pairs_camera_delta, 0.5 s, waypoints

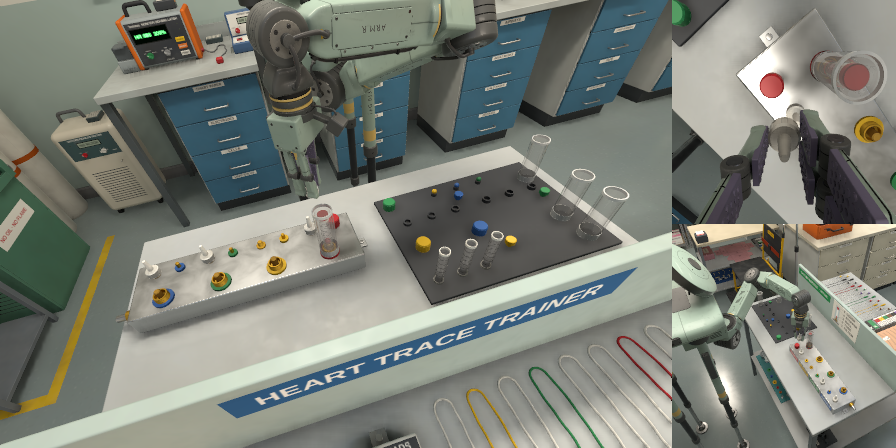R -48 -79 572, 11 69 71, -39 69 -61, 24. Base. Camera 521, -11 -69 -71

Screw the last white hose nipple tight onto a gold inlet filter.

position x=-100 y=+57 z=+16 rotation rx=-0.2 ry=-0.1 rz=+0.3 grip=-10 | base forward=+0 left=+0 turn_left=+0.0
